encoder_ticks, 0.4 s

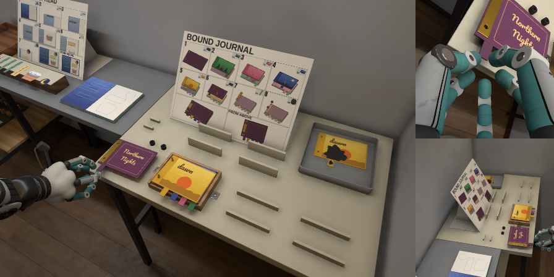R joints -72 31 121 73 -38 73, 380 502 41, 73 32 -60, 21 -95 -25, 26, tips 0 -21 147, 20 -6 147, 13 17 146, -13 17 146, -20 -6 146. Torso joints 579. Base. Camera 346 -121 703, 41 56 -72, 78 -62 -3
1230,2395,3423,2879,1613,2883,26,0,-21,147,20,-6,147,13,17,146,-13,17,146,-20,-6,146,579,0,0,2048

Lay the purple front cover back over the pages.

1226,2399,3408,2909,1622,2851,26,0,-20,147,20,-6,147,13,18,146,-12,18,146,-20,-6,147,579,0,0,2048
